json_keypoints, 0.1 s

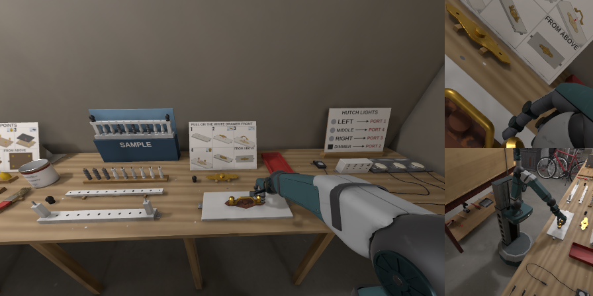R 519 117 905, 0 0 -100, 98 21 0, 5, tips 4 33 125, 26 60 125, 7 44 69. Base. Head 12 31. Camera 28 191 1453, 84 17 -52, 20 -98 0
{"arm": {"points": [518.7, 116.6, 1024.6, 506.9, 114.1, 904.6, 530.9, 119.3, 904.7], "thumb": [3.7, 32.7, 124.8], "index": [26.2, 60.2, 125.2], "middle": [6.6, 44.2, 69.3]}, "base": [0.0, 0.0, 0.000], "head": [0.201, 0.544]}

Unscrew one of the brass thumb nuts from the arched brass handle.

{"arm": {"points": [519.0, 116.6, 1024.2, 509.0, 114.4, 904.1, 530.0, 119.0, 904.2], "thumb": [-1.3, 33.7, 124.8], "index": [31.2, 60.2, 125.2], "middle": [6.6, 44.2, 69.4]}}
